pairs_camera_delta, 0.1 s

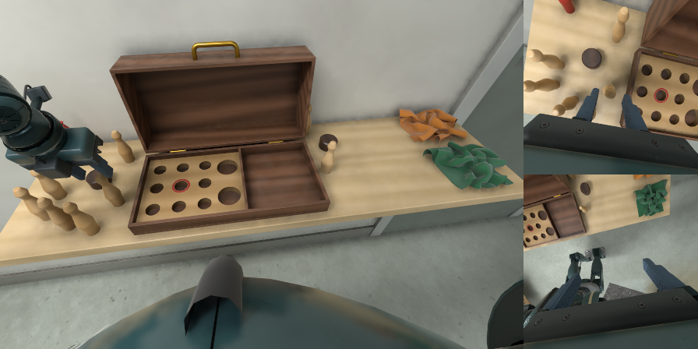R 302 -210 168, 0 67 74, 99 -10 9, 110. L -334 -4 479, -5 38 92, 99 -9 9, 42. Base. Head -8 48. Camera 1315, 0 -67 -74

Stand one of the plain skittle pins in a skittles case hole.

R: position x=+0 y=+0 z=+0 | L: position x=+0 y=+2 z=+4 rotation rx=+0.1 ry=+0.1 rz=+0.0 | base forward=+0 left=+0 turn_left=+0.0 | head pan=-0.1 tilt=-0.1
